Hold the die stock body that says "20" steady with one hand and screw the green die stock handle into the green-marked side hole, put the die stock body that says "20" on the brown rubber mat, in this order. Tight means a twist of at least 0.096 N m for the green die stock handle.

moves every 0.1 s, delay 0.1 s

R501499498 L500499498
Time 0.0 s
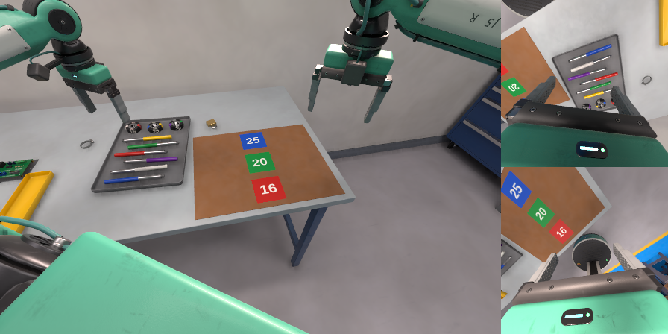C547 R548568352501600499593499463110e614526288 L403583372500600499407500536110e352541296

hold
L498500499
R500499499 L496503500500501499500
L494507502500503498500e499506500
L492510504500504497500e499506500
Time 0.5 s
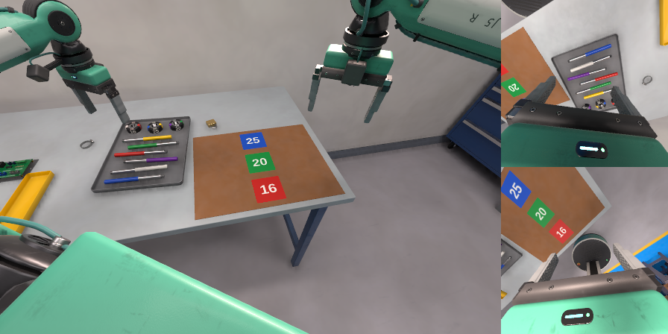C547 R548568352501600499593499462110e614526288 L402584373501600499407502537110e352543296

L490512505500504497500e498509499
L489516507500505497500e499513502
L488520508500507497500e499517503
L487523509500508496500e499521504
L488525511501509496500e500522506
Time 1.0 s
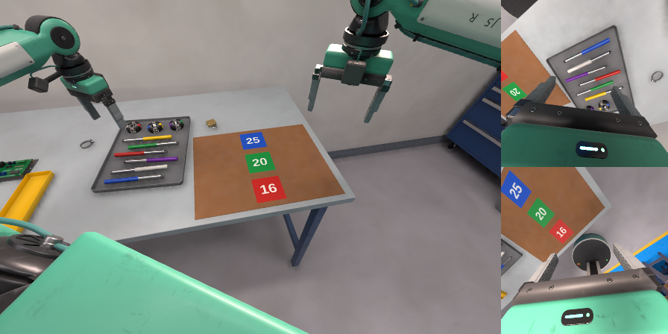C547 R548568352501600499593499462110e614526288 L396593378507600498412507547110e351547295

L490528512501510496500e501522508
L492530513501511497500
L494531515501512497500
Re498502502 L495532516501514498500e506523515
L497532516501515498500e507521516
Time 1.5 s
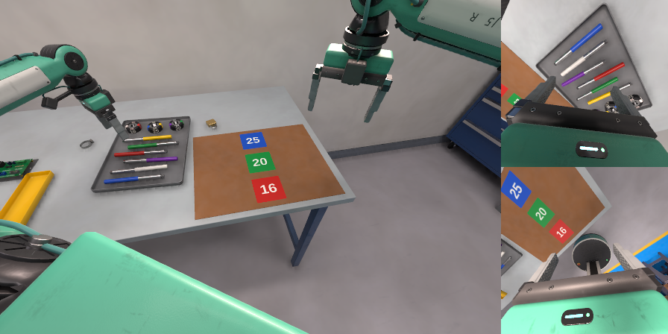C547 R548568352501600499593499462110e614526288 L391609385514599497423513563110e352557299

L499530518502516499500e509517519
L500530518503516500500e510514520
L501526518503516501500e511511520
L501523518503517502500e512510520
L501519518503516503500e512506519
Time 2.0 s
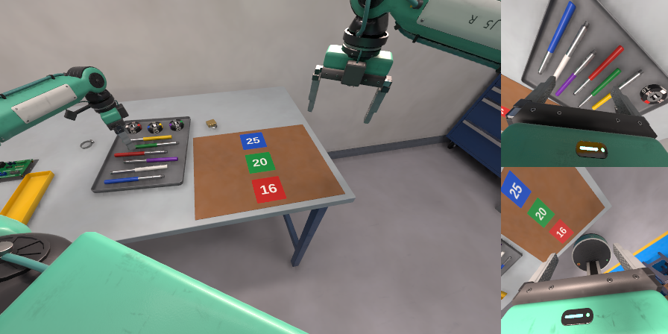C547 R548569352501600499593499462110e614526288 L390625395514599496445511583110e356565307

L500515517503515504500e512502519
L499511517503515504500e512500518
L498508516503514504500e512499518
L497506514503512504500e510498514
L498503512503511504500e509497512
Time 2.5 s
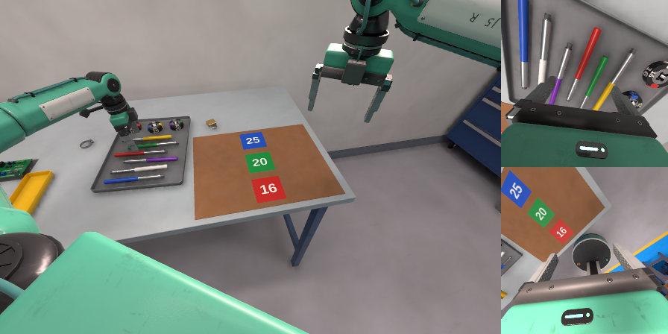C547 R548568352501600499593499462110e614526288 L389632404507600497469505595110e362565316

L497501511502509504500e509496512
L498500509501507504500e509498511
L498499506501505503500e506498507
L499498503501504502500
L499498501
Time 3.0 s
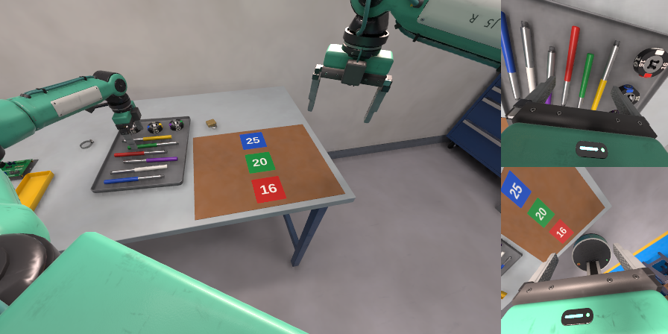C547 R548568352501600499593499462110e614526288 L388634409501600499483501598110e365563320

hold
hold
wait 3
L501497497
hold
L501497498
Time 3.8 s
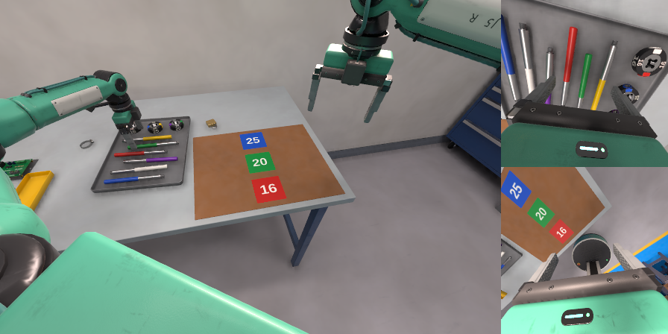C547 R548568352501600499593499462110e614526288 L388634410500600500484500599110e366563320

hold
hold
L506501500500500500460
L511503501500500500460
L515504502500500500460
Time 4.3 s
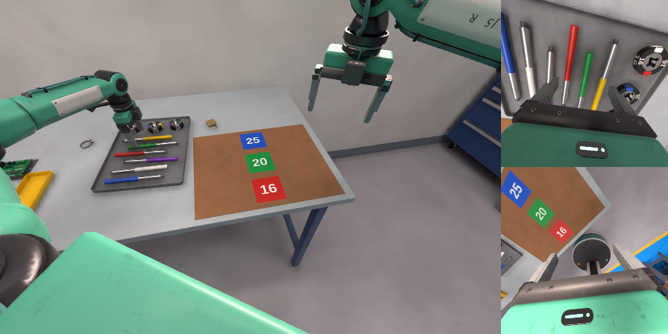C547 R548568352501600499593499462110e614526288 L389634410500600499484501599087e366563321

L515504502501500500460
L515504501501500500473
L514504501
L513506501
L511509501
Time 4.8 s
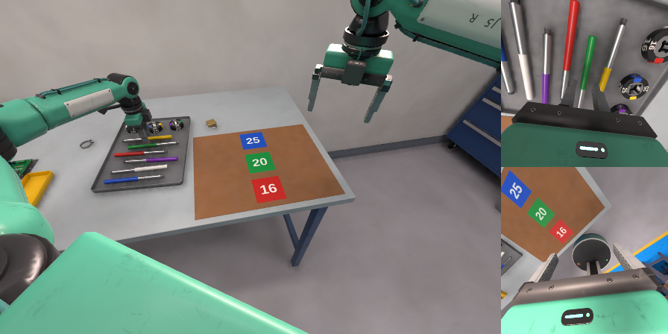C547 R548568352501600499593499462110e614526288 L396637411500600500484500599031e368564324

L506512500
L503513499
L501512498
L500511498
L500509499
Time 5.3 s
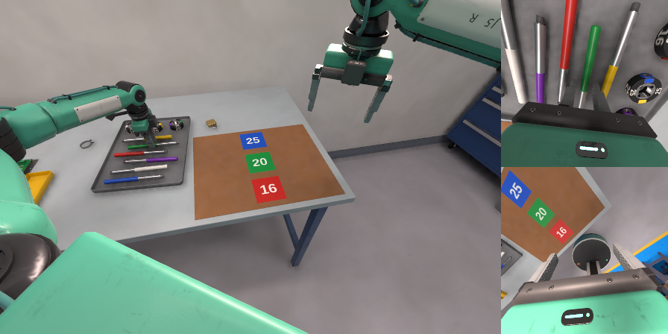C547 R548568352501600499593499462110e614526288 L399644412500600500484500599031e370567325

L500506499
L501502499
L501500499
L501499499500500500469
hold
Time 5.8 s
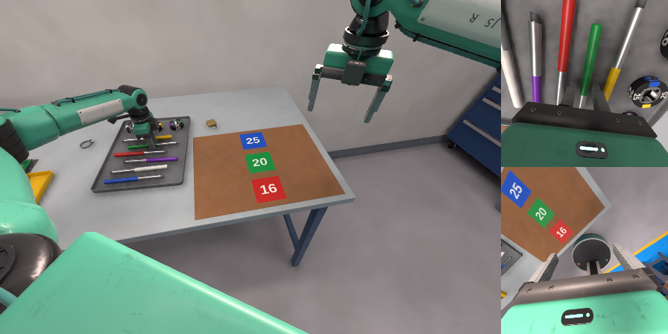C547 R548568352501600499593499462110e614526288 L399647412500600500484500599031e371568326

hold
hold
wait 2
R489501500501503503500 L502488497
R476503503501506507500 L504477495500499500500
R462505505502509511500 L504473495500496499500
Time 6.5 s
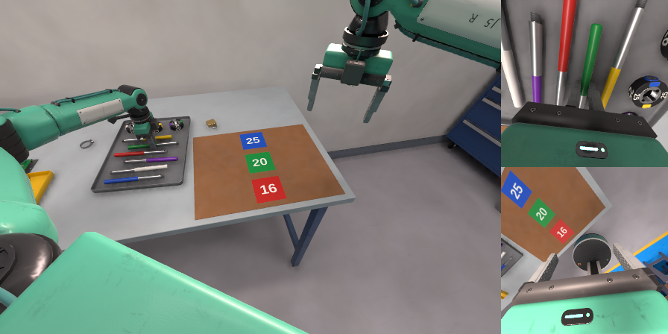C547 R546569353499600500592501461110e614526288 L399646411500600500484500599015e370567326

R452507507502512513481e484510514 L504475495500492498500
R446508508501513515500e481512516 L505477495498485496500
R444508509501513516466e479514517 L506477494498479494500
R444509510500513517500 L508477493497475493500
R444509509500513517482 L509476492496473493500e498495499
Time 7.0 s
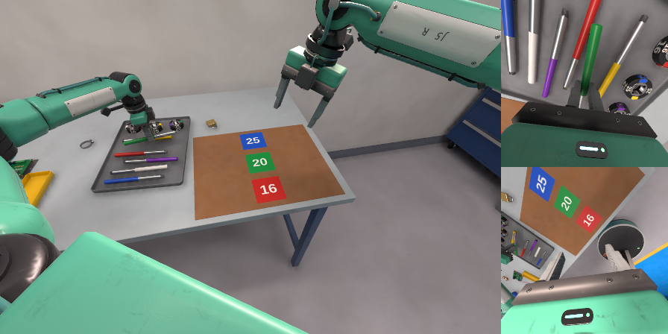C547 R521573357476597504579522443073e606532295 L401634409506600499463503593015e368565323

R444509509499513517500 L511477490495473493500e498494499
R444510509498513517482 L513478488494473493500e497495497
R444511509497513518500 L514481486493473493500e496497495
R444512509497513518500 L516482486493473494500e497497497
R446513509496512518500 L517485485492474494500
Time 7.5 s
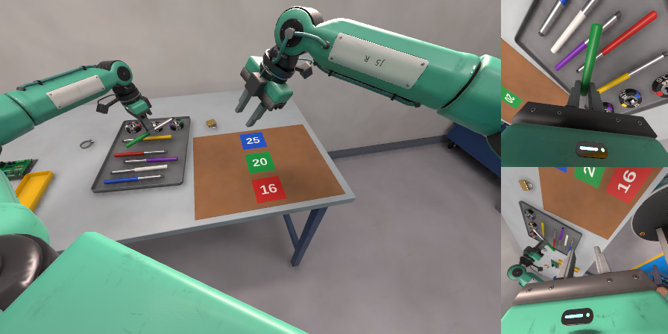C547 R492578363451586509555539426036e595542303 L407623405520598496425518564015e365562320

R452513508496510516500 L517487484492474494500
R461511506497508514500 L518489483491474494500
R471508504498506511500 L520490483490474494500
R485504502499504506500 L520491483489474494500
R496501500 L519492483489475494500
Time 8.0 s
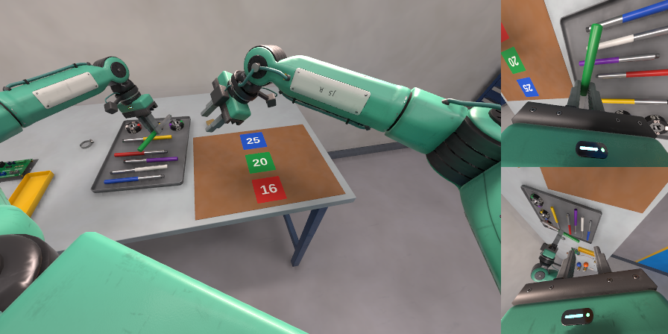C547 R469585367432572514530545416036e584554308 L417618397533594493407533518015e362561315

L519492482488476494500
L519492482487476494500
L519492483486476495500
L519492483486476495500
L519491483485476495500
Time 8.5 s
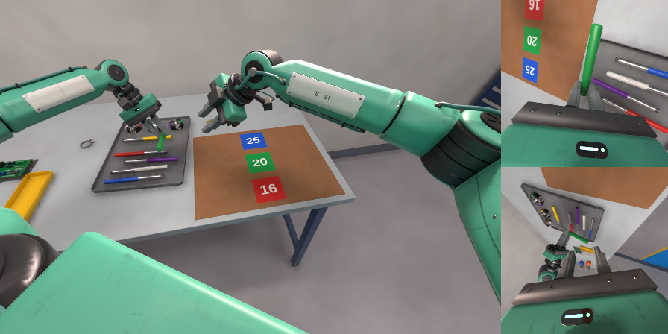C547 R467586367431571515528545415036e583555308 L427615389546588490415540467015e359561312

L518491482484476495500
L519492482484477495500
L519492483484478496500
L519492483483478496500
L518492483482479496500
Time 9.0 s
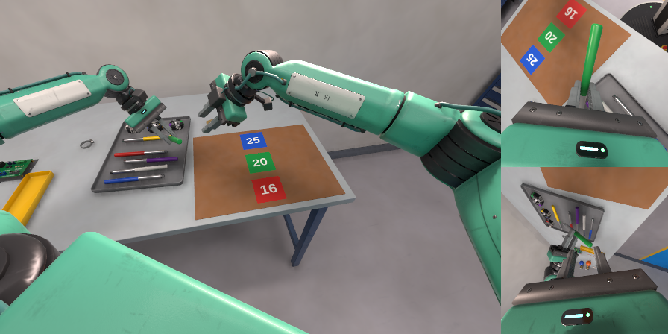C547 R467586367431571515528545415036e583555308 L437612381558581488441530425015e357561308

L518492482481480496500
L518491483482481496500
L515492486485484497500
L511494489488488498500
L506496494494494498500
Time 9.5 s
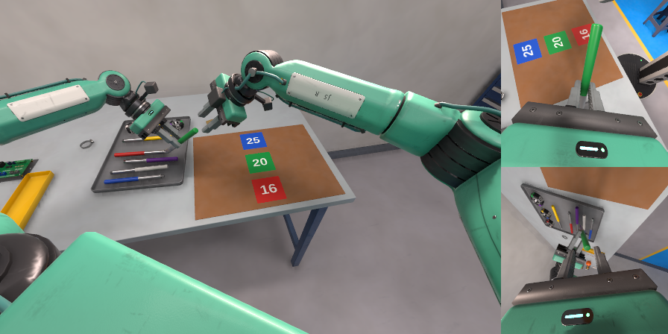C547 R467586367431571515528545415036e583555308 L446608373567573486474505404015e355560305

L502498497498498499500
hold
hold
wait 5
R501498497
hold
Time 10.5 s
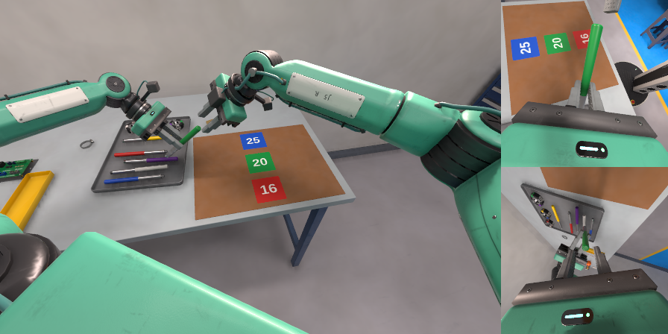C547 R467586367431571515528545415036e583555308 L447608372569571485479500402015e355560305

hold
hold
R495506499
R488515500
R481522501
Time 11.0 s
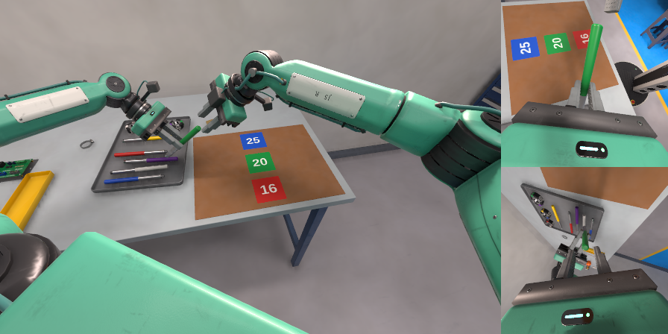C547 R467586367431571515528545415036e583555308 L447608372569571485479500402015e355560305

R477524503
R479520503
R485515501
R493507500
hold
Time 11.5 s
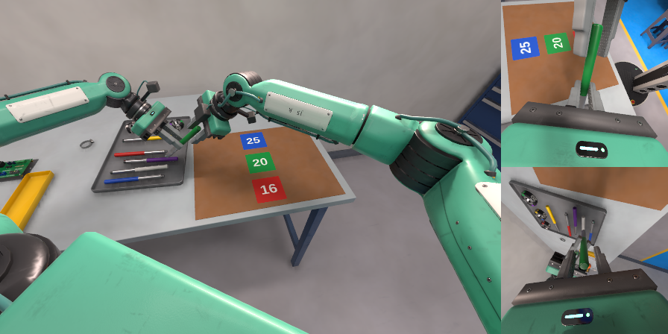C547 R457597369431571514528545415036e573561310 L447608372569571485479500402015e355560304

hold
R501499498500500501464
hold
hold
hold
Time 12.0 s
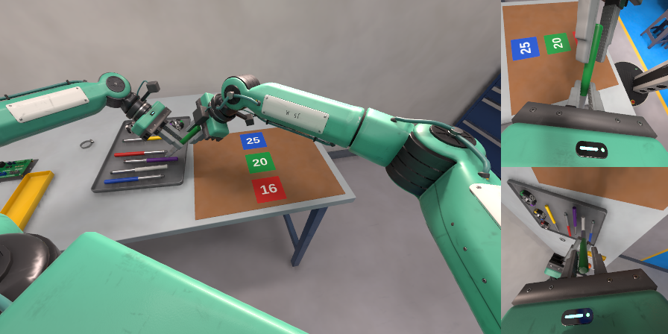C547 R456598369430570515528545415017e573562310 L447608371569571485479500402015e355560305

hold
hold
L500497500500500500530
R502498497500499499500 L498495500500500500540
R509491497500500497500 L492490501500500500540
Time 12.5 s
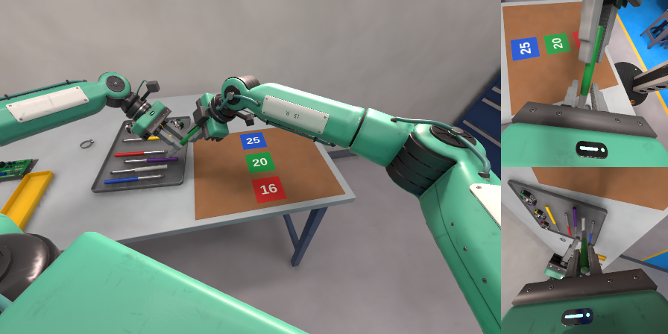C547 R456599369431571514528545415016e573562310 L447608372569571485479500402036e355560305

R517484496499500495500 L485485505501499501523
R529479496499500492500 L480484515500496505500
R539476497498500490500 L478487527499493509500
R547476499498500488500e510486499 L480496540498490513500e513499523
R550478501497500487500e517472493 L482503549498488515500
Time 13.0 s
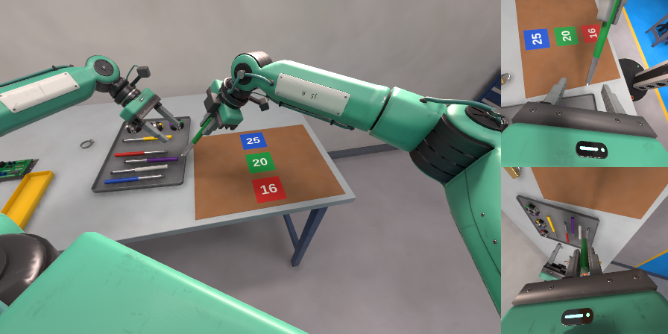C547 R470590368442580513534538414016e578552309 L438602381564576489486497401070e356560305

R552480502497500488500 L483506554499487515500
R553478502498500487500 L483508553500486515500
R553480501497500487500 L483509554501486516500
R552480501497500487500 L484511553501486515500
R552480502497500487500 L484516552501485515500
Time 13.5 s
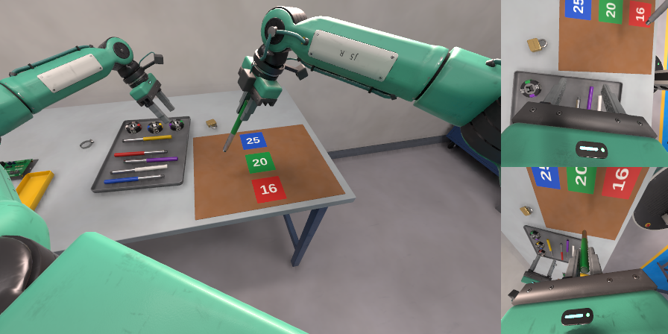C547 R496580370463592508542524412016e587539305 L428606409543590499510494401070e367559321

R553479502498500486500 L484521550502485515500
R553480502498500487500 L485526547503485514500
R552480502498500487500 L485530544504485514500
R551480502497500487500 L486535540505485514500e535507526
R548481501497500487500 L488536535505486513500e536508525
